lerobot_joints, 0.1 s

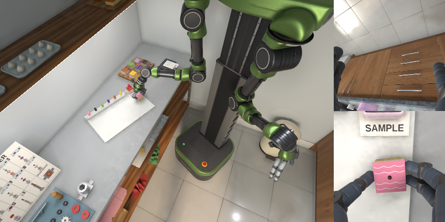R joints 48 -16 108 30 -63 113, 341 -465 43, 2 -20 -98, -99 -12 0, 41, tips 0 -29 145, 12 29 146, -12 29 147. L joints 61 -18 138 -39 -108 -76, 174 521 214, 21 37 -90, -97 16 -16, 126, tips 0 75 145, 12 -74 147, -12 -74 147. Torso joints 714. Base. Camera 773 397 1119, -37 -46 -81, -75 66 -3
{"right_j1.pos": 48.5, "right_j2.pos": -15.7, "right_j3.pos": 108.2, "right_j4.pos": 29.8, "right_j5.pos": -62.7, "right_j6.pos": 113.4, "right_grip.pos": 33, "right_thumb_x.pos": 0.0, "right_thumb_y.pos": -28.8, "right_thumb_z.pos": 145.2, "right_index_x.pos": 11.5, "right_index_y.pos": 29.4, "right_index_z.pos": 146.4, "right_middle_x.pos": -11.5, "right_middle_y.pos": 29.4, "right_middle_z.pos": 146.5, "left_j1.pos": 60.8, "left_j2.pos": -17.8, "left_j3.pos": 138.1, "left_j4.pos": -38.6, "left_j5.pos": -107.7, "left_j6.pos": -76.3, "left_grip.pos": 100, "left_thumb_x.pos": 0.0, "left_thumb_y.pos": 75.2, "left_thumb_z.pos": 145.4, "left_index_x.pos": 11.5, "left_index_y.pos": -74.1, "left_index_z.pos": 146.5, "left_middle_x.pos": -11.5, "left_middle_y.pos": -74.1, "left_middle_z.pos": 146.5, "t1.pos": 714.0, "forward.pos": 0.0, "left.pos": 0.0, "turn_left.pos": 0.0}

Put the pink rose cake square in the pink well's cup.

{"right_j1.pos": 49.0, "right_j2.pos": -15.8, "right_j3.pos": 110.8, "right_j4.pos": 29.5, "right_j5.pos": -65.2, "right_j6.pos": 114.3, "right_grip.pos": 21, "right_thumb_x.pos": 0.0, "right_thumb_y.pos": -26.2, "right_thumb_z.pos": 145.1, "right_index_x.pos": 11.5, "right_index_y.pos": 26.5, "right_index_z.pos": 146.4, "right_middle_x.pos": -11.5, "right_middle_y.pos": 26.4, "right_middle_z.pos": 146.5, "left_j1.pos": 60.8, "left_j2.pos": -17.8, "left_j3.pos": 138.1, "left_j4.pos": -38.6, "left_j5.pos": -107.7, "left_j6.pos": -76.3, "left_grip.pos": 100, "left_thumb_x.pos": 0.0, "left_thumb_y.pos": 75.2, "left_thumb_z.pos": 145.4, "left_index_x.pos": 11.5, "left_index_y.pos": -74.1, "left_index_z.pos": 146.5, "left_middle_x.pos": -11.5, "left_middle_y.pos": -74.1, "left_middle_z.pos": 146.5, "t1.pos": 714.0, "forward.pos": 0.0, "left.pos": 0.0, "turn_left.pos": 0.0}
